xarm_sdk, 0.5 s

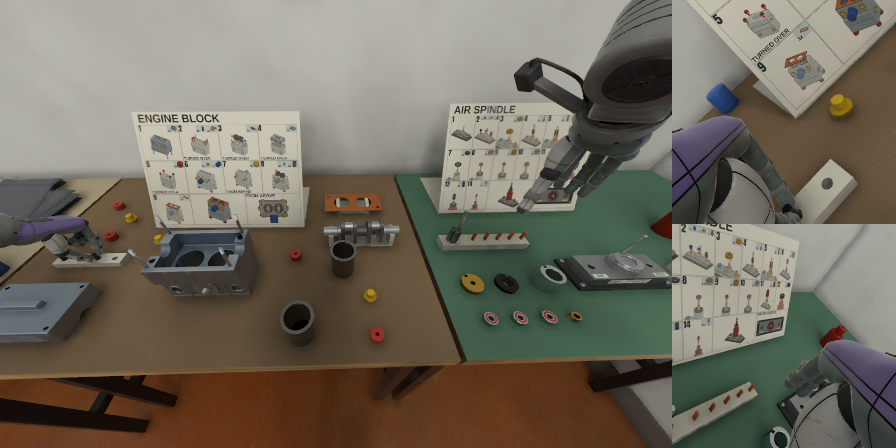R 469 -335 1044, 0 0 -100, 50 -87 0, 96, tips 15 -12 123, 21 106 124, 4 106 125, -12 107 122. L 514 584 832, 0 0 -100, -97 23 0, 0, tips 14 -36 124, 16 -55 126, 6 -44 70, -10 -40 61. Base. Head 0 45. Camera 183 0 1262, 71 0 -71, 0 -100 0
right.set_servo_cartesian([469.0, -334.8, 1043.8, -180.0, 0.0, 29.8])
right.set_gripper_position(850)
right.move_thumb(15.0, -12.1, 123.0)
right.move_index(21.1, 105.7, 124.2)
right.move_middle(4.0, 106.4, 125.3)
right.move_ring(-12.5, 106.8, 121.6)
left.set_servo_cartesian([513.7, 583.5, 832.3, 179.9, 0.0, -103.4])
left.set_gripper_position(0)
left.move_thumb(14.5, -35.6, 123.5)
left.move_index(16.1, -55.1, 125.6)
left.move_middle(6.1, -43.5, 69.8)
left.move_ring(-10.2, -40.2, 61.1)
base.move(0.0, 0.0, 0.0)
head.move(0.0, 45.0)

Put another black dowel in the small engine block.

right.set_servo_cartesian([469.0, -334.7, 1043.7, -180.0, 0.0, 29.8])
right.move_thumb(14.9, -12.0, 123.1)
right.move_index(21.1, 105.6, 124.3)
right.move_middle(3.9, 106.3, 125.3)
right.move_ring(-12.6, 106.7, 121.6)
left.set_servo_cartesian([513.5, 583.3, 851.2, 179.9, 0.0, -103.4])
left.move_thumb(16.0, -47.9, 119.2)
left.move_index(18.3, -41.7, 120.0)
left.move_middle(6.2, -43.7, 64.9)
left.move_ring(-10.2, -41.8, 56.8)
head.move(0.0, 44.9)
